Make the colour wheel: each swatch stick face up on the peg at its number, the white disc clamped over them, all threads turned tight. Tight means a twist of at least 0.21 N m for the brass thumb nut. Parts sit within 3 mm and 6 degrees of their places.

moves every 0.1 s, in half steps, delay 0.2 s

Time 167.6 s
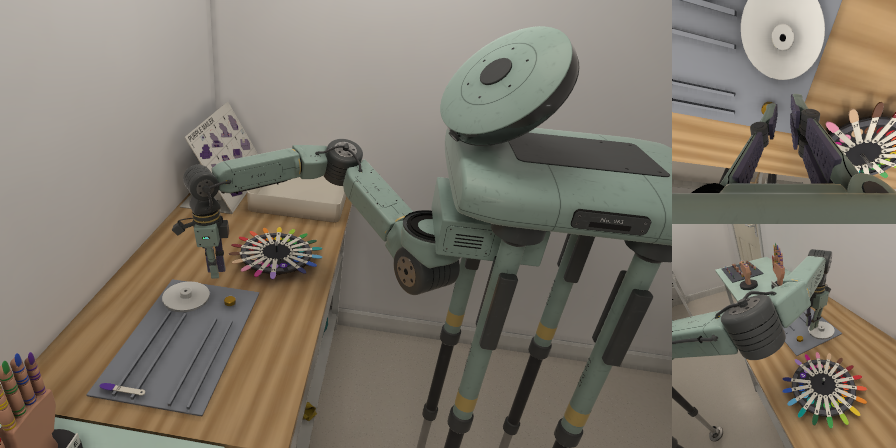C531 R435693506508600501493500600017e511630544

R456500376499510498500
R455500374499510498500
R455500374499510498500
R456500373499510498500
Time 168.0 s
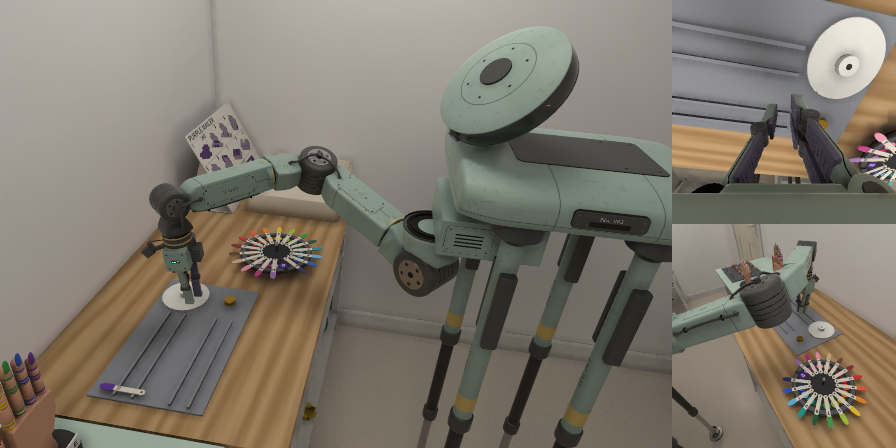C531 R425693480510599500501500600017e495630529

R456500376499510498500
R457506377499510498500
R457514377499508498500
R461530391500508500500
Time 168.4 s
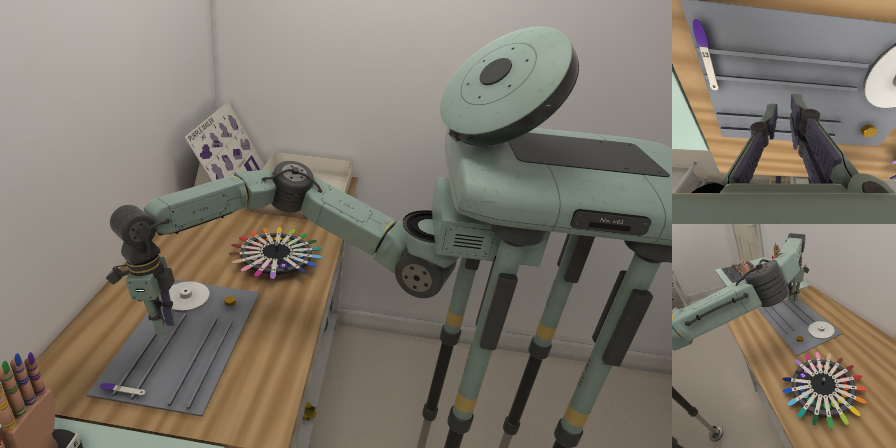C531 R416693453512599499508500600017e481633508

R468544416500506500500
R478554445500504500500
R488552472
R494538494499502503500
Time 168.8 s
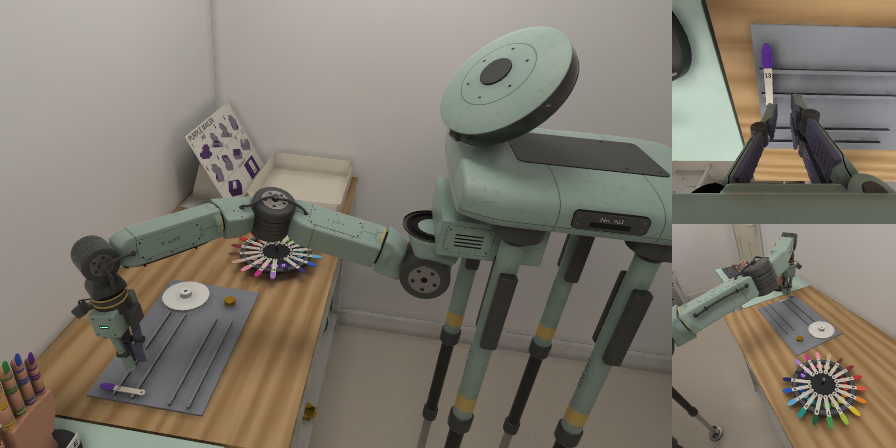C531 R409698431514599498514500599017e474639485

R497522499
hold
hold
hold
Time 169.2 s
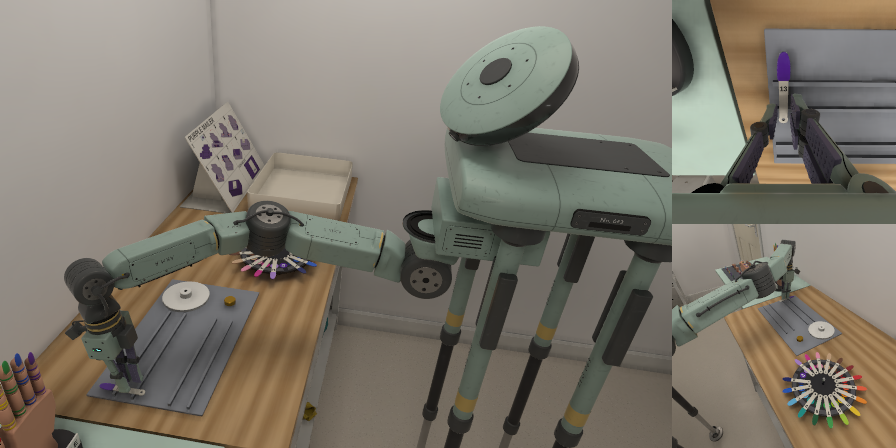C531 R407706427514599498515500599017e473644481

R500510500
R500520500
R498522501
R498512501
